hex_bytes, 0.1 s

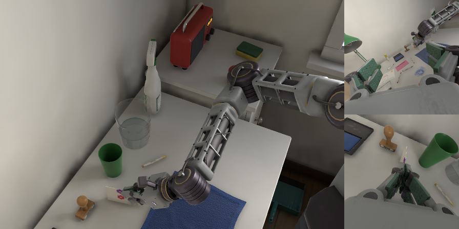R -101 951 536, -71 66 25, 32 -1 95, 2. L 168 761 144, -72 12 68, 69 16 70, 112. Camera 1013, 1 74 67, 100 -2 0

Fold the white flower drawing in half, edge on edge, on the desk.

7F88027FA800800800FFF800800800800800800000
